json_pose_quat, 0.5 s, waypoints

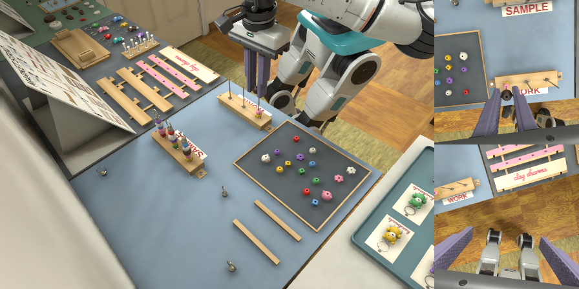R 367 68 262, 0 0 -100, 0 -100 0, 128. L 428 344 120, 0 0 -100, 44 -90 0, 23. Base. Camera 650 843 565, -13 -63 -77, -95 30 -8
{"right": {"position": [0.367, 0.068, 0.262], "rotation": [0.000, 1.000, 0.000, 0.001], "gripper": 0.128}, "left": {"position": [0.428, 0.344, 0.120], "rotation": [0.001, -0.974, -0.227, 0.002], "gripper": 0.023}, "base": [0.000, 0.000, 0.000]}

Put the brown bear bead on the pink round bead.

{"left": {"position": [0.421, 0.343, 0.107], "rotation": [-0.001, -0.974, -0.229, 0.000], "gripper": 0.018}}
